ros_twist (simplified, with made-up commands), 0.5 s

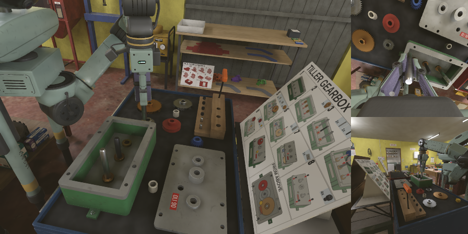R 521 -130 175, 1 1 -100, 10 -99 -1, 13. Base. Camera 558 -651 480, 9 81 -58, 100 -7 6

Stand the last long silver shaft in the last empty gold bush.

twist: {linear: {x: -0.090, y: -0.047, z: -0.102}, angular: {x: 0.00, y: 0.00, z: 0.00}}
gripper: {position: 0.000}
cmd_vel: {linear: {x: 0.000, y: 0.000}, angular: {z: 0.000}}
